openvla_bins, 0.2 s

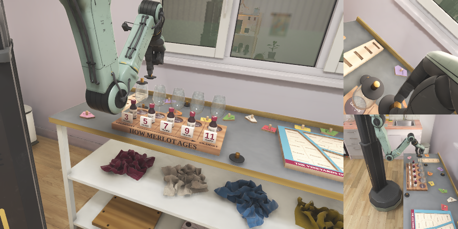R -93 -193 954, -9 92 38, 16 -36 92, 3, tips 19 38 148, 22 68 150, 8 54 76, -13 52 68. Base. Camera 436, 8 -92 -38

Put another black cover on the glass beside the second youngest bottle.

155 131 139 128 128 128 0 128 128 128 128 128 128 128 128 128 128 128 128 128 128 128
